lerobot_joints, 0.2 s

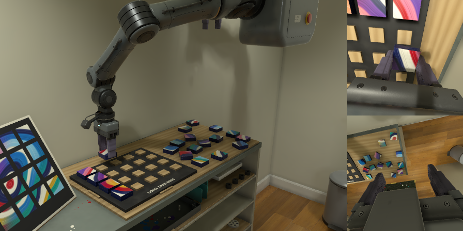R joints 138 33 -116 119 -73 35 172, 407 -157 508, 0 0 -100, 0 -100 0, 94. L joints 58 73 -97 84 -51 -5 4, 366 532 80, 0 0 -100, 99 -10 0, 49. Torso joints 736. Base. Camera -545 1195 577, 63 -71 -31, -75 -66 1
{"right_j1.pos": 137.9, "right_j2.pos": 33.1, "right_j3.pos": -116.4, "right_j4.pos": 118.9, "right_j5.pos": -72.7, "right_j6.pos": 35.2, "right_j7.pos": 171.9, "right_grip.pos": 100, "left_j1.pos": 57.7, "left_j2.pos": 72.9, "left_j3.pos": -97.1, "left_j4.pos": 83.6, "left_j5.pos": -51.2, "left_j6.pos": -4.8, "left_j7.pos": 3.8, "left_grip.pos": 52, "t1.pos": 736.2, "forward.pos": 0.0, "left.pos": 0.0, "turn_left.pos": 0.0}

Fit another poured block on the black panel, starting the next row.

{"right_j1.pos": 138.0, "right_j2.pos": 33.1, "right_j3.pos": -116.4, "right_j4.pos": 118.9, "right_j5.pos": -72.7, "right_j6.pos": 35.2, "right_j7.pos": 171.9, "right_grip.pos": 100, "left_j1.pos": 56.4, "left_j2.pos": 73.6, "left_j3.pos": -96.5, "left_j4.pos": 80.0, "left_j5.pos": -50.0, "left_j6.pos": -2.8, "left_j7.pos": 5.2, "left_grip.pos": 43, "t1.pos": 736.2, "forward.pos": 0.0, "left.pos": 0.1, "turn_left.pos": 0.0}
